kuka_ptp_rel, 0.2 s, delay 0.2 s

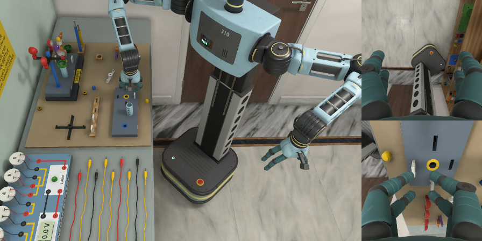R joints 90 62 -119 123 -104 78 -75, 336 -268 97, -13 -17 -98, 75 -66 2, 22, tips 19 -19 131, 19 19 131, -19 19 131, -19 -19 131. L joints 75 124 -80 130 -85 83 -33, 251 469 239, 0 0 -100, 77 -64 0, 112, tips 19 66 131, 19 -66 131, -19 -66 131, -19 66 131. Torso joints 820. Base. Camera 941 525 1139, -48 -38 -79, -70 71 8

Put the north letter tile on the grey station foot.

R: PTP_REL {A1 -1.27, A2 -5.82, A3 2.29, A4 -11.90, A5 3.23, A6 0.15, A7 -6.46}
R: GRIP(22.6)
L: PTP_REL {A1 0.03, A2 0.18, A3 -0.03, A4 0.09, A5 0.02, A6 -0.04, A7 -0.09}
